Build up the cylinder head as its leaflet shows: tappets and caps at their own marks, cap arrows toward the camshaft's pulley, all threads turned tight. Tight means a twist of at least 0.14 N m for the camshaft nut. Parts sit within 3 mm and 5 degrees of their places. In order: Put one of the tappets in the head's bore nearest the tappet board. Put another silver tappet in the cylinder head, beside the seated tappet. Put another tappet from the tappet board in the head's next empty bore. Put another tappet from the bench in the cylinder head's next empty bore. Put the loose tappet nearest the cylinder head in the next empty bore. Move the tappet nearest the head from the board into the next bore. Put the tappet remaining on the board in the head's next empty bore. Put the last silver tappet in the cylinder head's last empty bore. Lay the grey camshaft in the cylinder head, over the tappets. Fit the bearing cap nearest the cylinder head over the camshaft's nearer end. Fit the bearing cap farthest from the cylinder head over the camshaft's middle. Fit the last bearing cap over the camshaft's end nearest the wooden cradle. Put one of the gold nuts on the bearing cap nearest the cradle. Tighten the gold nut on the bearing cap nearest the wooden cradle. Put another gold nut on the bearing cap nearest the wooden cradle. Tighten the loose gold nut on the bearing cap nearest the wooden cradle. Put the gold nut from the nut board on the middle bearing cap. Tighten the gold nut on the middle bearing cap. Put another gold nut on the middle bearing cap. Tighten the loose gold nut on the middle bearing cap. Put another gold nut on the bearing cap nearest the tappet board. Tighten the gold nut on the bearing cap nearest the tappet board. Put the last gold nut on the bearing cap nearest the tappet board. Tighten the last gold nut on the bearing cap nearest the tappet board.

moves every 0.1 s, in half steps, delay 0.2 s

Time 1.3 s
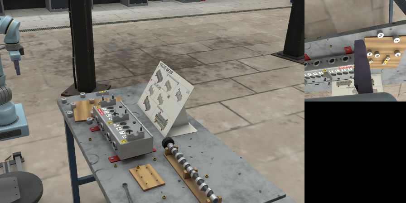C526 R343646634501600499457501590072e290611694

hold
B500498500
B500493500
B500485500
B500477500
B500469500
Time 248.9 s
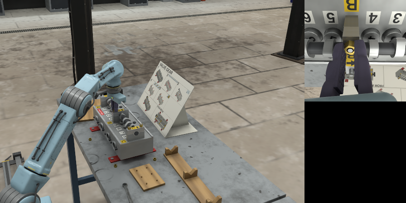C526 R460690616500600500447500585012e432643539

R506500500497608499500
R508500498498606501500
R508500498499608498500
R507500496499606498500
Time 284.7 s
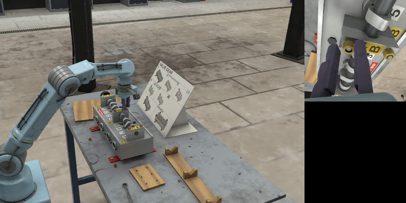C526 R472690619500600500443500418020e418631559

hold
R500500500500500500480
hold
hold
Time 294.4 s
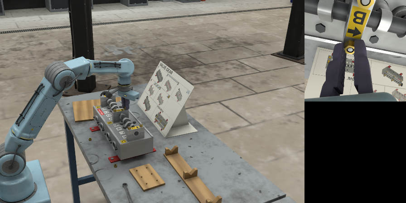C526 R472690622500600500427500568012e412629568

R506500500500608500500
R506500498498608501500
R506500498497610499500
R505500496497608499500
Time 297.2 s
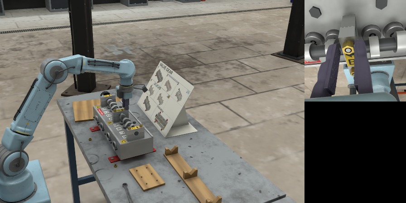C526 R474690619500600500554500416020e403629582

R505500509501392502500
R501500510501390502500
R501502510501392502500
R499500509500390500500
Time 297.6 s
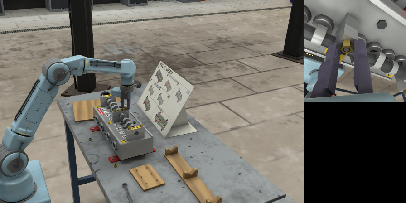C526 R475690620500600500597500475020e406629579

R497500509500390500500
R494500508501394502500
R494502506501394502500
R493500504501392502500e512498477
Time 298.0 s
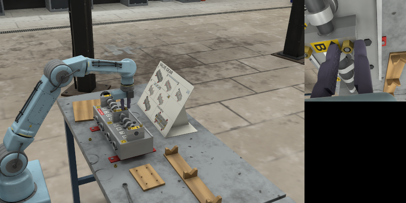C526 R475690622500600500584500555020e408630577

R491500505503390501500
R492500500503390501500
R489500499500392500500
R489500499500392500500
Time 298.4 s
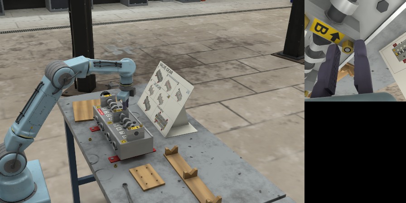C526 R474690623500600500518500598020e411629572

R492500496500392500500
R494500494502392499500
R494500494503396501500
R496500493501398502500
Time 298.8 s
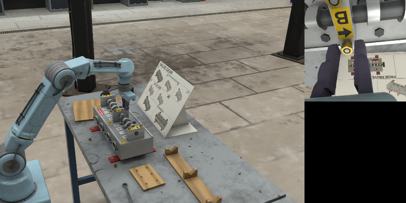C526 R472690623500600500440500580020e412629569

R498500492500398500500
R497500490502396499500
R499500490503398501500
R503500491500398500500e518508476
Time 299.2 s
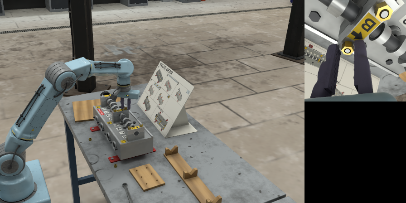C526 R471690621500600500401500514020e414629565

R504500492500396500500
R505500496501410502500
R506500500503436501500
R507500502502462499500
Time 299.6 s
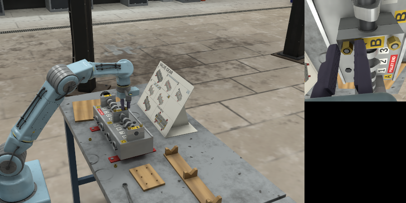C526 R471690619500600500420500440020e417630560

hold
R499500503500498500500
hold
R500500500
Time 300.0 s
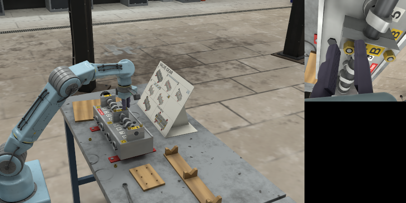C526 R472690619500600500443500418020e419631559

R500500500500500500480
hold
hold
hold
R499500498
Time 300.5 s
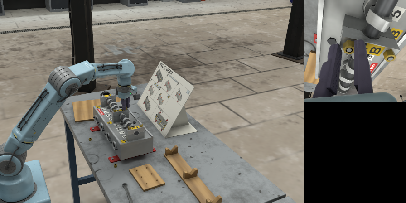C526 R472690619500600500443500418014e419631559

hold
R499500498500510500500
R498500501498526501500
R498500501498552501500
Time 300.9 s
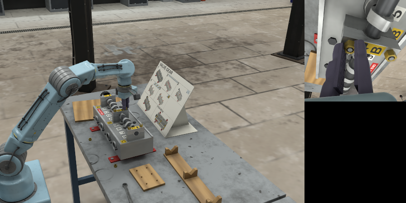C526 R472690619500600500443500418012e419631559

R499500503500582500500
R497500503500600500500
R499500503497606499500
R499500504497604499500
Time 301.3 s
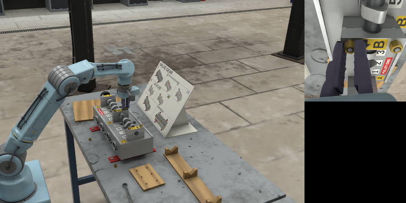C526 R472690620500600500417500445012e417630561

R501500504498606501500
R501500504498606501500
R503500503498606501500
R503500503498606501500e494500514
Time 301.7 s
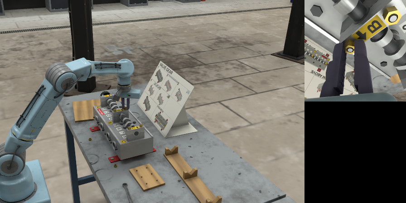C526 R472690621500600501402500521012e414629565

R504500501497606499500
R504500501498604501500
R504500501498606501500
R504500499498604501500
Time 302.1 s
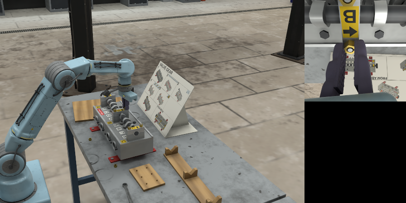C526 R472690622500600501447500585012e412629568

R506500498498604501500
R505500496498606501500
R505500496497604499500
R505500494497604499500
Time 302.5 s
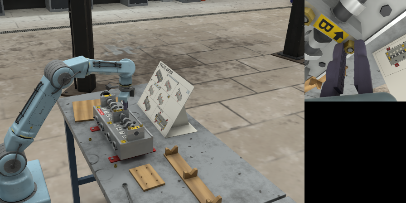C526 R474690622500600501524499597012e410629573

R503500495498606501500e493500511
R502500493498604501500
R502500493500606500500
R500500494499604498500
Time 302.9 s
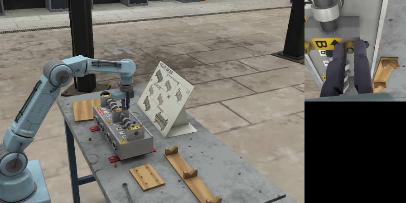C526 R474690622500600500586500552012e408629576

R500500494497594499500
R499500496498574501500
R499500496500558500500
R499500496500552500500
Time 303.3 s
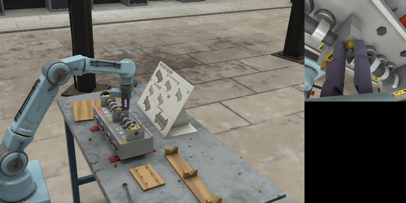C526 R475691620500600500598500479012e406629579

R499500496499552498500
R499500496499552498500
R499500496500552500500
R499500498500552500500
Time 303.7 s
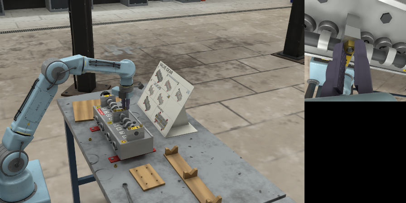C526 R474691620500600500581500441012e404629581

R499500498500542500500
hold
R500500500500506500500
hold
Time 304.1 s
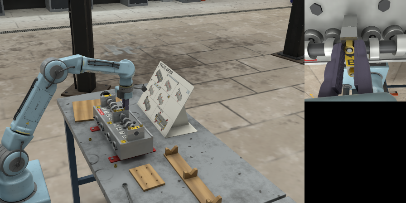C526 R474691619500600500555500416014e402629583

hold
R500500500500500500510
R500500500500500500506
hold
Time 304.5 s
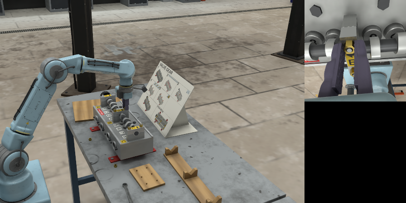C526 R474691619500600500553500415014e402629583

hold
R500488500
R501466497
R501460489501488497500
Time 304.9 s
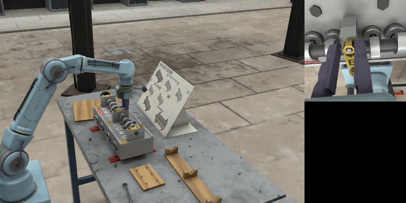C526 R474691619500600500553500415020e402629583

R497474476503464497500
R493488463505438496500
R489494451506418492500
R487498443507408489500
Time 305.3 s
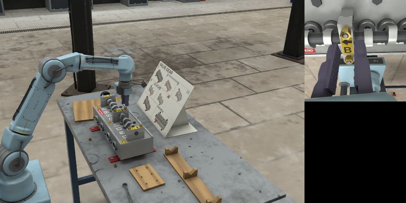C526 R474684617501600501563501422020e401627580

R485500444507406489500
R485500446505410488500
R486500448502412485500
R488498447501412483500
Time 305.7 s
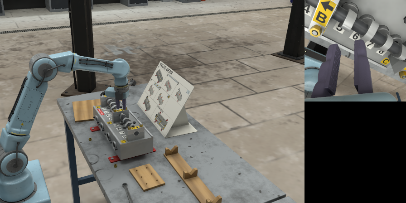C526 R471684605506599508597496477020e395620568

R488500449501414483500
R488500449501416483500
R488498449498418482500
R489498451498420480500
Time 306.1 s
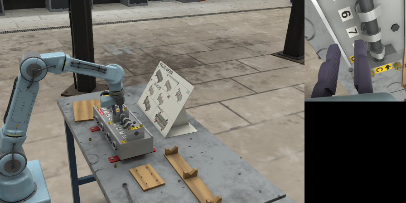C526 R468684594511598515590484541020e389615557

R488502454496422480500
R488508454496426480500
R488514455495428478500
R488530455495428476500
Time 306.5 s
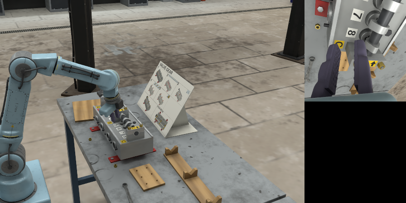C526 R466684583515597521547475585020e383613550

R488548455495430476500
R489560459495434478500
R490570461495438478500
R491580463493442477500
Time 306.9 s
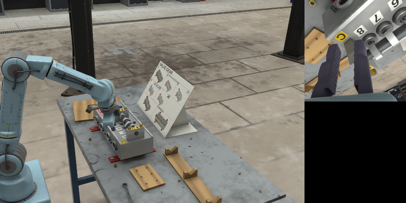C526 R463690573518595526492475596020e380612547

R491582463493444477500
R489580464493446479500
R489576466493450479500
R491572469493454479500
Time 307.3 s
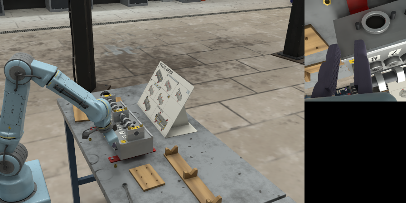C526 R462707565521593531448484584020e385613544

R492564473494458481500
R495538483496474489500
R498514492498490494500
hold
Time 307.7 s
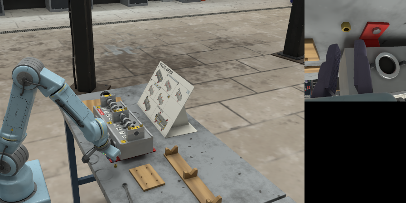C526 R460723559524591534421498561020e393616538

hold
R513514515500488500500
R523528526500480500500
R522534525501484502500
